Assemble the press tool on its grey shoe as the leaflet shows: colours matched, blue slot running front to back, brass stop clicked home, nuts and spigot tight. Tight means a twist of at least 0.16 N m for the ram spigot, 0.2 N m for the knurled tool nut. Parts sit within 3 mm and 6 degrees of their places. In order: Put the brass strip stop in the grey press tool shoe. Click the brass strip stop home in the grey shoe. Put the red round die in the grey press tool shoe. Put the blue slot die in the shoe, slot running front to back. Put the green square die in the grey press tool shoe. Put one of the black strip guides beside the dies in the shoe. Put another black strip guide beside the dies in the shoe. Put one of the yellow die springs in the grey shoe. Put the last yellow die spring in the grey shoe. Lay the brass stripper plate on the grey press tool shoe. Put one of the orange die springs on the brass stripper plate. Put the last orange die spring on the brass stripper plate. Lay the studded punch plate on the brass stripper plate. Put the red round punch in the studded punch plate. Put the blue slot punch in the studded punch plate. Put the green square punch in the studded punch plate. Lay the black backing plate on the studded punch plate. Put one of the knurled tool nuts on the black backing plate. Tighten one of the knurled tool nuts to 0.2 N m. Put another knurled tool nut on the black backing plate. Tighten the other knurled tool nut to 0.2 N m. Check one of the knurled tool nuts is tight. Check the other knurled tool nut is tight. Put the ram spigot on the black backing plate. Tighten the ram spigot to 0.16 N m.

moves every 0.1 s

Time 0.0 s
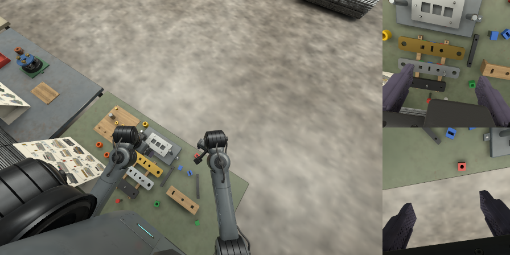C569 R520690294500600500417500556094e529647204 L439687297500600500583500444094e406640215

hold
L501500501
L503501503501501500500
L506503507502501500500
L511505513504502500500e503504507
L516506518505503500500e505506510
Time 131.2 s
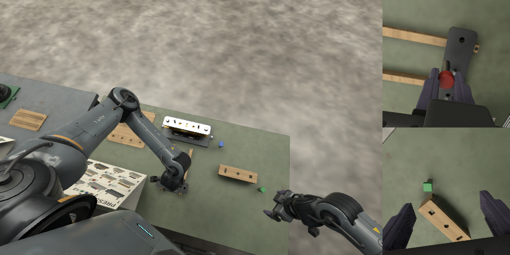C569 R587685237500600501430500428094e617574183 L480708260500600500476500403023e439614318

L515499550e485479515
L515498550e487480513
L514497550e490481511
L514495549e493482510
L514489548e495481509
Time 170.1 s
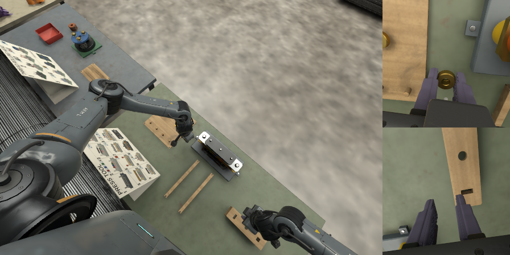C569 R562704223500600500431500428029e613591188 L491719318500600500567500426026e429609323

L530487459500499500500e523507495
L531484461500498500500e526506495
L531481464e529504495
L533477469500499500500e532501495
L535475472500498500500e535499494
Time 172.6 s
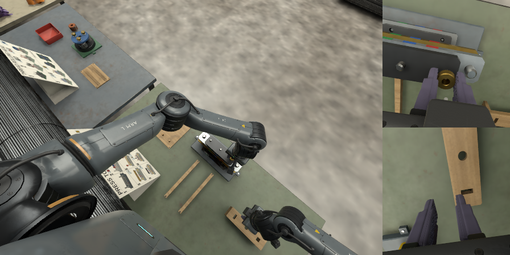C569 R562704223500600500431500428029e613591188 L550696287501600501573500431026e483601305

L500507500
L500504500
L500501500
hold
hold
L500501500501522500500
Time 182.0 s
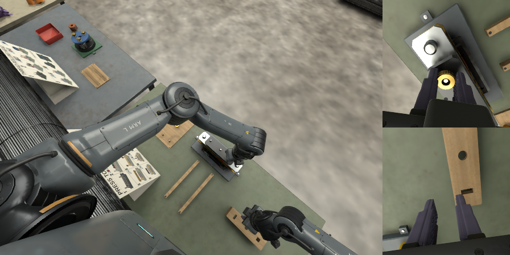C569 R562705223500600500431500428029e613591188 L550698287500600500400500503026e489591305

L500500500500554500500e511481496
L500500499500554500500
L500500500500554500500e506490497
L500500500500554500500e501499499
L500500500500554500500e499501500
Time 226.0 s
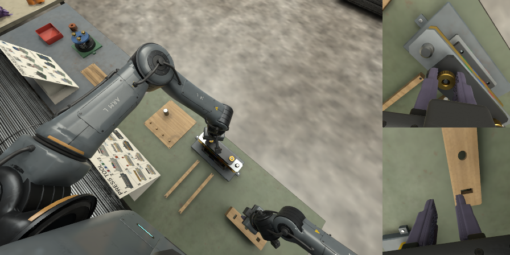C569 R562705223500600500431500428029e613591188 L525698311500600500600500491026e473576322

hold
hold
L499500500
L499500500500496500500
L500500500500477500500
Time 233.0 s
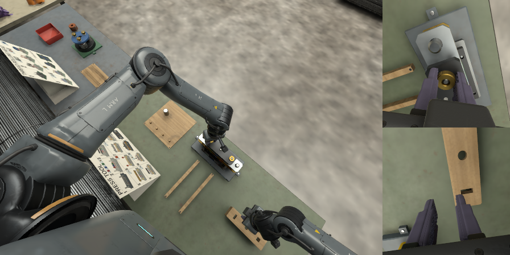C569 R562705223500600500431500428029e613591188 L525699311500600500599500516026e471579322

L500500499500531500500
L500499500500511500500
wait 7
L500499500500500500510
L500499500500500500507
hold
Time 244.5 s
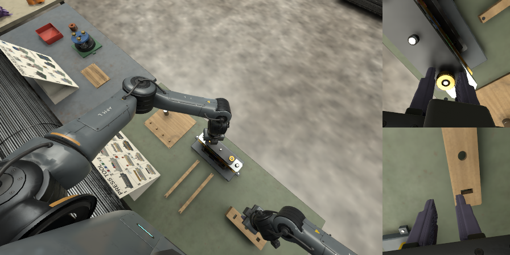C569 R562705223500600500431500428029e613591188 L525699311500600500401500490033e458602321

L500500501500447500500e497507497
L499500500500447500500e498504499
L500500500500447500500e499502500
L501500500500447500500e500501500
L500500500500447500500e501498500
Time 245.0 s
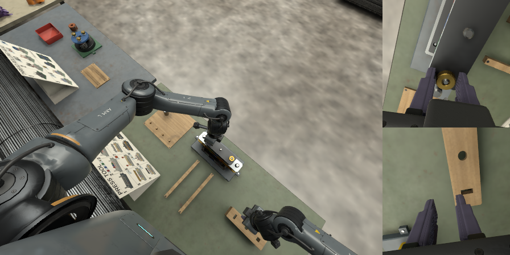C569 R562704223500600500431500428029e613591187 L525699311500600500456500410033e457605320

L500500500500448500500
L500500500500448500500e500500500
L500500499500447500500
L501499500500459500500e499503499
L499500500500480500500
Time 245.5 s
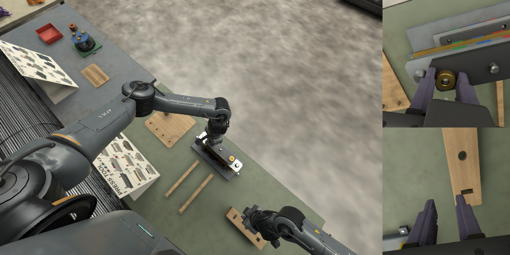C569 R562705223500600500431500428029e613591188 L525699311500600500539500408033e456606319

L500500501500495500500
hold
L500500499500501500467
hold
L500500500500500500500
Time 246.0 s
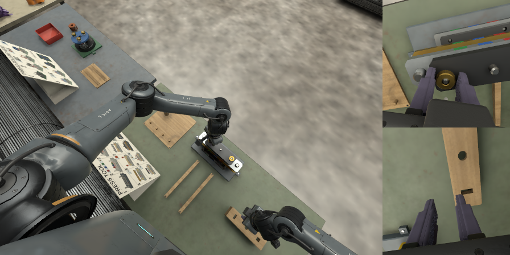C569 R562705223500600500431500428029e613591188 L525699311500600500540500408033e456606319

hold
L500500500
hold
hold
hold
L500500500500512500500
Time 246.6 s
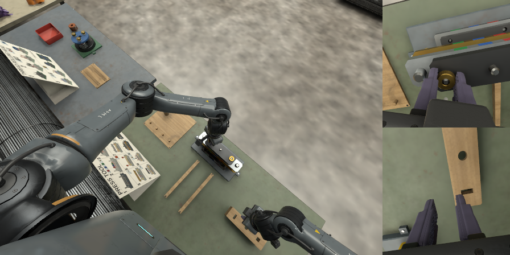C569 R562705223500600500431500428029e613591188 L525699311500600500538500408026e456606319

L500500500500532500500
L500500500500546500500
L500500500500551500500
L500500500500551500500e506485505
L500500500500551500500
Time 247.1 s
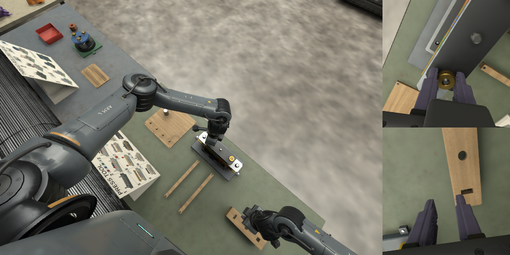C569 R562705223500600500431500428029e613591188 L525699311500600500453500412026e458600321

L500500500500551500500
L500500500500551500500
L500500500500551500500
L500500500500551500500e510485502
L500500500500551500500
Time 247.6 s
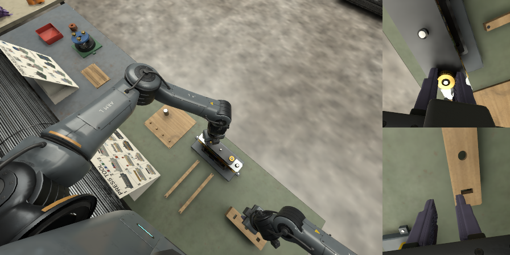C569 R562705223500600500431500428029e613591188 L525699311500600500402500480026e462593323

L500500500500551500500
L500500500500551500500
L500500500500551500500
L500500500500551500500e512484499
L500500500500551500500
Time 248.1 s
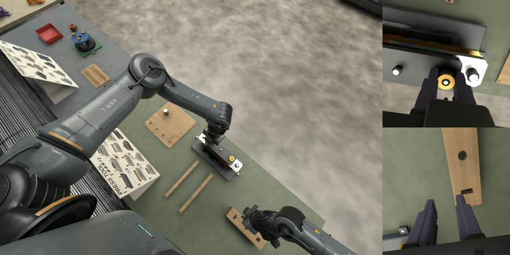C569 R562705223500600500431500428029e613591188 L525699311500600500435500576026e467585323

L500500500500551500500e507489499
L500500500500551500500e501496500
L500500500500551500500e500498500
L500500500500551500500e500499500
L500500500500552500500e500500500
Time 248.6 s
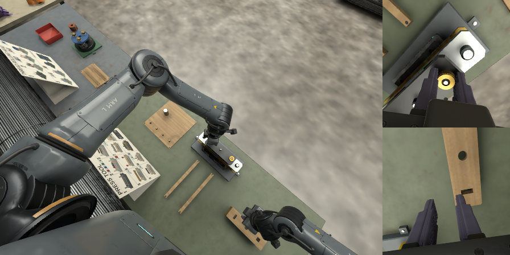C569 R562704223500600500431500428029e613591187 L525699311500600500526500597026e469582323

L500500500500552500500e500499500
L500500500500551500500e499500500
L500500500500551500500e500500500
L500500500500552500500e501498500
L500500500500552500500
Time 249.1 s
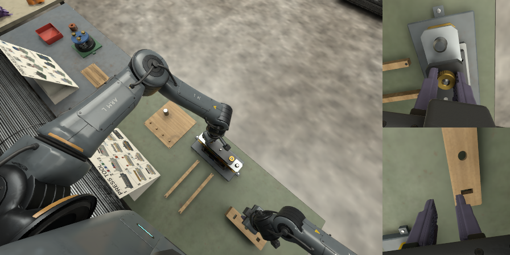C569 R562705223500600500431500428029e613591188 L525699311500600500594500533026e469582323

L500500500500540500500
L500500500500520500500
L500500500
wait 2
L500500500500500500510
L500500500500500500507
hold
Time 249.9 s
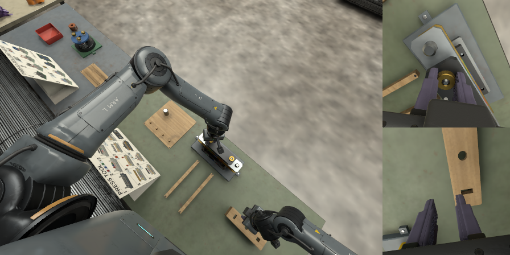C569 R562704223500600500431500428029e613591188 L525699311500600500600500507026e471579322

hold
hold
hold
L500500500500493500500
L500500500500479500500
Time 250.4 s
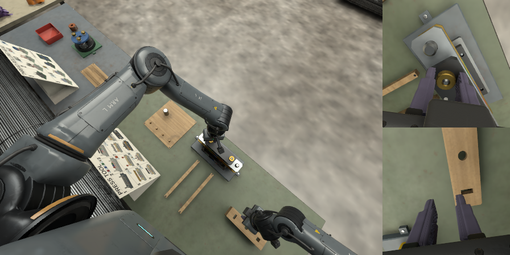C569 R562704223500600500431500428029e613591188 L525699311500600500599500511033e471579323

L500500500500477500500
L500500500500488500500
hold
hold
L500500500500500500467
hold
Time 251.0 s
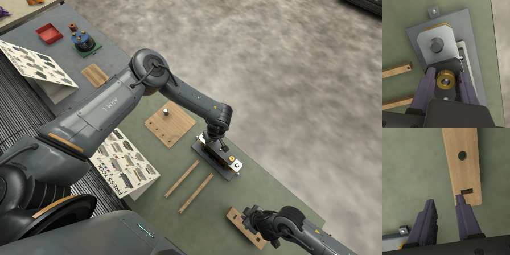C569 R562705223500600500431500428029e613591188 L525699311500600500595500531033e469581323

hold
hold
hold
hold
L500500500500505500500
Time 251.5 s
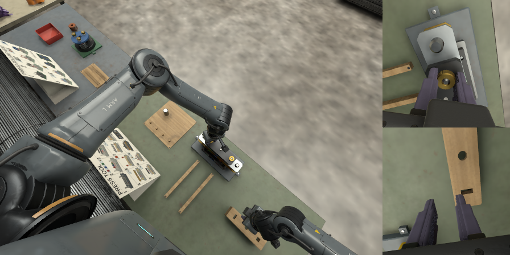C569 R562705223500600500431500428029e613591188 L525699311500600500595500531026e469581323

L500500500500516500500
L500500500500518500500
L500500500499510500500
hold
hold
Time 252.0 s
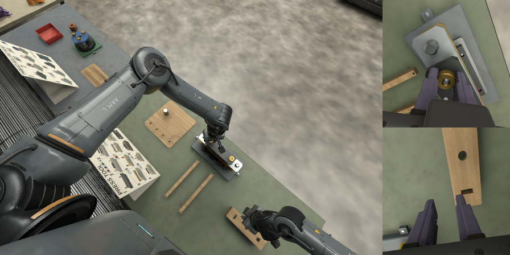C569 R562705223500600500431500428029e613591188 L525699311500600500599500513026e470579323

L500500500501500500510
L500500500501500500507
L500500500500500500500
hold
L500498500
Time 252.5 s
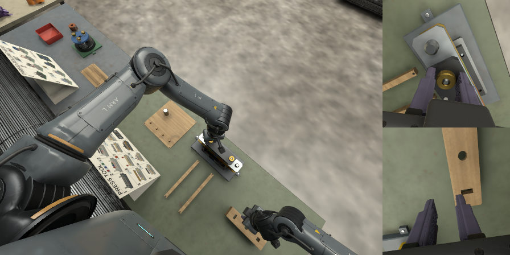C569 R562704223500600500431500428029e613591188 L525699311500600500599500513033e470579323

L500489500500498500500
L501480500500495500500
L502480499500489500500
L503484497500484500500
L505489494500482501500
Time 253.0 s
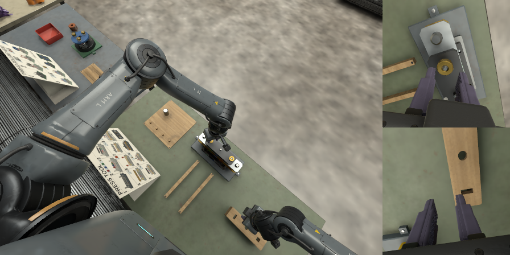C569 R562705223500600500431500428029e613591188 L526690310501600500595499532033e468575324

L509493491500482500500
L512498488500482500500
L513501487500481500500
L515502486500481500500
L515504486500482500500
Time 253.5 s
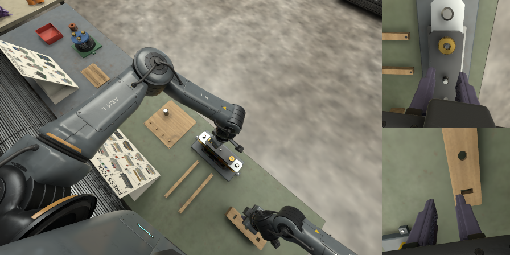C569 R562705223500600500431500428029e613591188 L533690304500600500578500563033e473579321

L516504486500482500500
L515504485500482500500
L515503485500482500500
L515503485500482500500
L516503486500482500500
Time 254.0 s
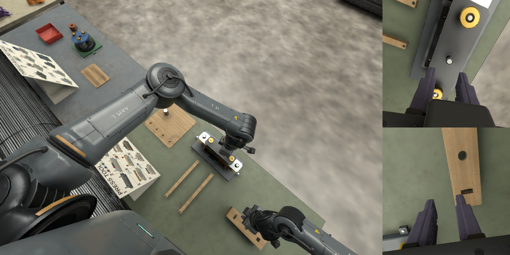C569 R562705223500600500431500428029e613591188 L541692295500600500552500586033e479585316

L515504486500482500500
L515504486500481500500
L515504485500481500500
L514505487500482500500
L511508489500484500500
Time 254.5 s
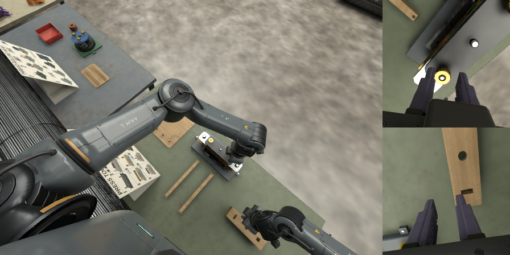C569 R562704223500600500431500428029e613591188 L549694288500600500519500598033e486591308

L506512494501490500500
L502516498
L500511501
hold
hold
